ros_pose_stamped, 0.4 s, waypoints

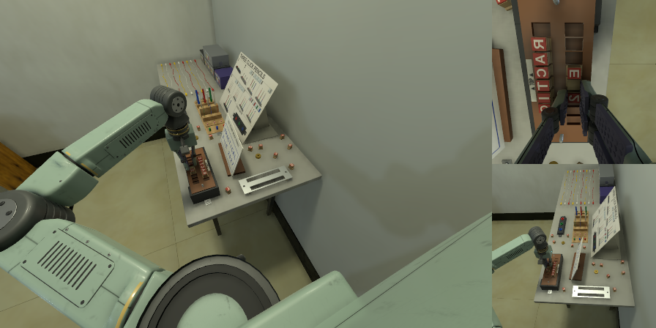R 713 -20 861, 1 0 -100, 3 100 0, 16. Base. Camera 227 -32 1345, 61 -27 -75, -41 -91 0
pose: {position: {x: 0.7129, y: -0.0198, z: 0.8612}, orientation: {x: 0.015, y: 1.000, z: 0.002, w: 0.005}}
gripper: {position: 0.0156}
base: {forward: 0.0000, left: 0.0000, turn_left: 0.000}

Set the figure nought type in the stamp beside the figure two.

pose: {position: {x: 0.7126, y: -0.0206, z: 0.8660}, orientation: {x: 0.014, y: 1.000, z: 0.001, w: 0.005}}
gripper: {position: 0.0299}
